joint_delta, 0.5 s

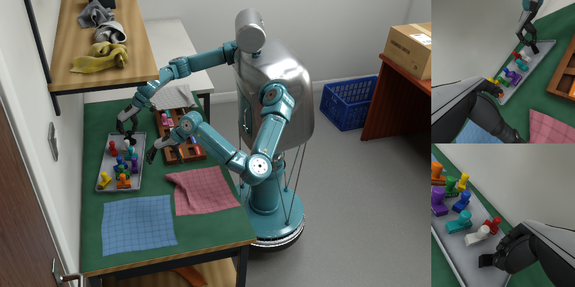R joints 88 10 -73 70 -138 75 -127, 672 -27 864, 0 0 -100, 100 9 0, 14, tips 15 32 124, 21 59 125, 4 62 125. L joints 60 52 -31 114 59 -86 22, 548 265 917, -1 0 -100, -94 33 1, 96, tips 15 12 123, 21 -106 124, 4 -106 125. Torso joints 205. Base. Camera 660 1445 1901, -20 -77 -61, -97 25 1

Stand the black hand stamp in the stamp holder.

R512501504504509511497486t501513496i499491497m500495498 Lt500500500m500499500
